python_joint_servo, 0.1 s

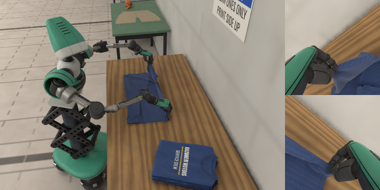R joints 73 23 -58 63 41 -48 24, 746 -117 873, 23 6 -97, 95 22 23, 0, tips 14 45 122, 16 59 126, 3 55 125, -13 50 122, -28 52 109. L joints 62 68 -41 107 48 -73 45, 590 357 983, 16 4 -99, -96 -22 -17, 0, tips 20 -52 120, 22 -61 127, 5 -46 121, -12 -50 122, -28 -51 109. Torso joints 215. Base. Camera 747 -1470 2019, -10 80 -60, 99 10 -3
right.servo_j([1.269, 0.403, -1.016, 1.092, 0.709, -0.838, 0.423])
right.gripper.move(0.000)
right.move_thumb(0.014, 0.045, 0.122)
right.move_index(0.016, 0.059, 0.126)
right.move_middle(0.003, 0.055, 0.125)
right.move_ring(-0.013, 0.050, 0.122)
right.move_little(-0.028, 0.052, 0.109)
left.servo_j([1.078, 1.180, -0.722, 1.864, 0.840, -1.268, 0.782])
left.gripper.move(0.000)
left.move_thumb(0.020, -0.052, 0.120)
left.move_index(0.022, -0.061, 0.127)
left.move_middle(0.005, -0.046, 0.121)
left.move_ring(-0.012, -0.050, 0.122)
left.move_little(-0.028, -0.051, 0.109)
torso.move(0.215)
base.move(0.000, 0.000, 0.000)

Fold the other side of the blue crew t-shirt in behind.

right.servo_j([1.288, 0.364, -1.015, 1.019, 0.718, -0.815, 0.394])
right.move_thumb(0.019, 0.073, 0.106)
right.move_index(0.020, 0.036, 0.116)
right.move_middle(0.005, 0.046, 0.121)
left.servo_j([1.078, 1.179, -0.723, 1.863, 0.840, -1.268, 0.781])
left.move_thumb(0.020, -0.074, 0.106)
left.move_index(0.019, -0.035, 0.115)
left.move_middle(0.005, -0.044, 0.120)
left.move_ring(-0.012, -0.049, 0.122)
base.move(-0.010, -0.003, 0.000)
